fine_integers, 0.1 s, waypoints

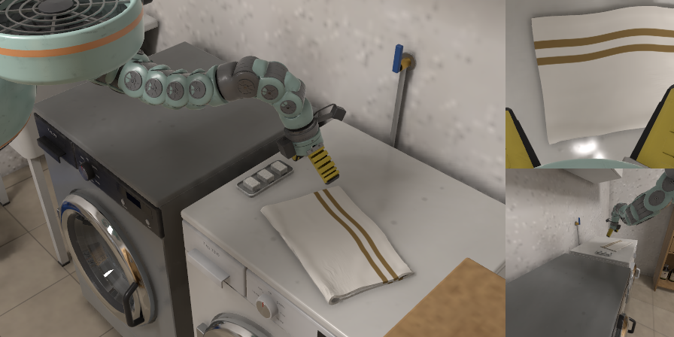R 570 -396 136, 21 -24 -95, -27 -95 18, 87. Camera -248 -1064 958, 54 57 -62, 72 -69 -1
57037,-39615,13569,28844,-3684,3512,8715

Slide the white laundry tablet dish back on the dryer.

done
